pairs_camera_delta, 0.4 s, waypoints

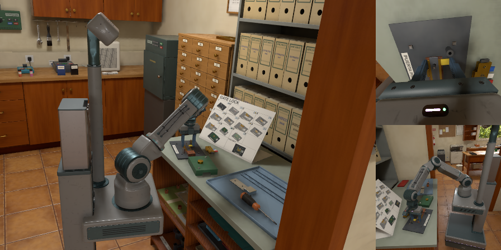R 1 110 1799, -7 93 35, 97 -3 26, 51. Base. Camera 750, 7 -94 -35

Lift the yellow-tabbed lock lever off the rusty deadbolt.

position x=+2 y=-20 z=-7 grip=-10 | base forward=+0 left=+0 turn_left=+0.0
